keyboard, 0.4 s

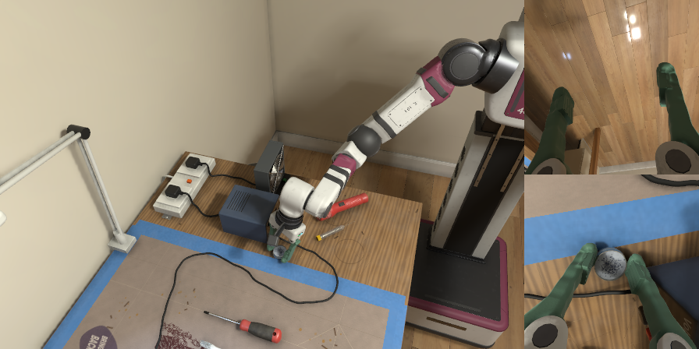R -27 929 601, -24 96 -13, -70 -8 71, 37. L 646 831 235, 0 100 0, 93 0 -36, 100. Camera 1703, -6 72 69, 100 8 0

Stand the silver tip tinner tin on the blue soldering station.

R> r4 x9
